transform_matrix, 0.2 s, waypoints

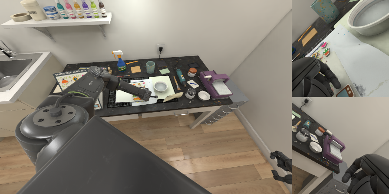R 378 -379 234, 28 9 -96, 91 28 30, 22, tips 14 15 90, 14 63 92, 6 37 62, -8 34 55, -18 33 50. L 520 287 18, 0 0 -100, -78 -62 0, 13, tips 14 -21 91, 14 -57 92, 5 -36 62, -8 -34 55, -18 -33 49. Base. Head 31 54. Camera 114 37 700, 49 30 -81, 52 -85 0
right matrix: -0.292 0.913 0.283 0.378 0.956 0.279 0.088 -0.379 0.002 0.296 -0.955 0.234; gripper: 0.022; thumb: 0.014 0.015 0.090; index: 0.014 0.063 0.092; middle: 0.006 0.037 0.062; ring: -0.008 0.034 0.055; little: -0.018 0.033 0.050
left matrix: 0.620 -0.784 0.002 0.520 -0.784 -0.620 -0.004 0.287 0.004 0.001 -1.000 0.018; gripper: 0.013; thumb: 0.014 -0.021 0.091; index: 0.014 -0.057 0.092; middle: 0.005 -0.036 0.062; ring: -0.008 -0.034 0.055; little: -0.018 -0.033 0.049
base: 0.000 0.000 0.000
head: 0.549 0.950

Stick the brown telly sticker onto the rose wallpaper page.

right matrix: -0.292 0.914 0.283 0.378 0.956 0.279 0.089 -0.379 0.003 0.297 -0.955 0.234; gripper: 0.023
left matrix: 0.620 -0.784 0.001 0.520 -0.784 -0.620 -0.004 0.287 0.004 0.002 -1.000 0.019; gripper: 0.010; thumb: 0.014 -0.022 0.091; index: 0.014 -0.052 0.092; ring: -0.008 -0.034 0.056; little: -0.018 -0.033 0.050
head: 0.548 0.949
